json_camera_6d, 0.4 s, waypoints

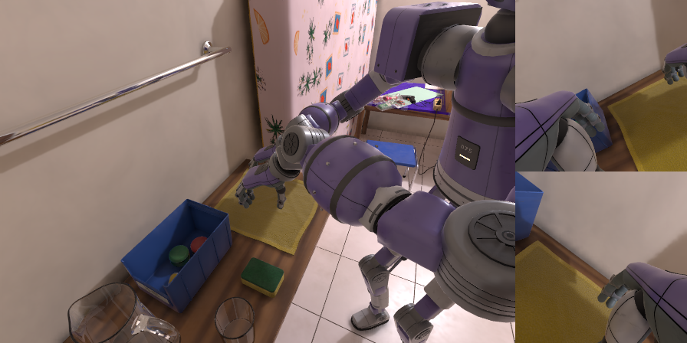R 26 21 878, 2 80 60, -90 -25 36, 64, tips 15 7 125, 21 86 126, 4 86 126, -12 87 122. L 18 72 641, 11 75 65, 92 18 -36, 62, tips 15 -8 124, 21 -85 126, 4 -85 125, -12 -86 122. Camera 622, -7 -81 -59
{"right": {"position": [0.026, 0.021, 0.878], "rotation": [-0.433, 0.552, -0.712, -0.901, -0.247, 0.357], "gripper": 0.064, "thumb": [0.015, 0.007, 0.125], "index": [0.021, 0.086, 0.126], "middle": [0.004, 0.086, 0.126], "ring": [-0.012, 0.087, 0.122]}, "left": {"position": [0.018, 0.072, 0.641], "rotation": [0.385, -0.632, 0.673, 0.917, 0.176, -0.358], "gripper": 0.062, "thumb": [0.015, -0.008, 0.124], "index": [0.021, -0.085, 0.126], "middle": [0.004, -0.085, 0.125], "ring": [-0.012, -0.086, 0.122]}}

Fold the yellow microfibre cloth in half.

{"right": {"position": [0.067, 0.029, 0.938], "rotation": [-0.440, 0.551, -0.709, -0.897, -0.227, 0.380], "gripper": 0.065, "thumb": [0.015, 0.006, 0.125], "index": [0.021, 0.086, 0.126], "middle": [0.004, 0.086, 0.126], "ring": [-0.012, 0.087, 0.122]}, "left": {"position": [-0.008, 0.111, 0.730], "rotation": [0.428, -0.631, 0.647, 0.897, 0.209, -0.389], "gripper": 0.062, "thumb": [0.015, -0.008, 0.124], "index": [0.021, -0.085, 0.126], "middle": [0.004, -0.085, 0.125], "ring": [-0.012, -0.086, 0.122]}}
